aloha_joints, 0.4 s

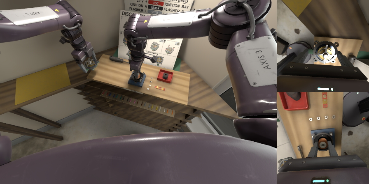R joints 103 9 -117 74 -69 19 90, 549 -39 83, 0 0 -100, -91 40 0, 33. L joints 107 22 -130 60 -68 30 14, 625 247 107, 0 0 -100, 91 -41 0, 98. Torso joints 755. Base. Camera 125 -5 590, 50 -5 -86, -9 -100 0
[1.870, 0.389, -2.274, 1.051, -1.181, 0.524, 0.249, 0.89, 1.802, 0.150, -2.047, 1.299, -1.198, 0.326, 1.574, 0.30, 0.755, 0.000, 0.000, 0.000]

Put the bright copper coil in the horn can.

[1.872, 0.390, -2.273, 1.054, -1.182, 0.523, 0.250, 0.85, 1.783, 0.149, -2.052, 1.294, -1.186, 0.312, 1.573, 0.00, 0.756, 0.000, 0.000, 0.000]
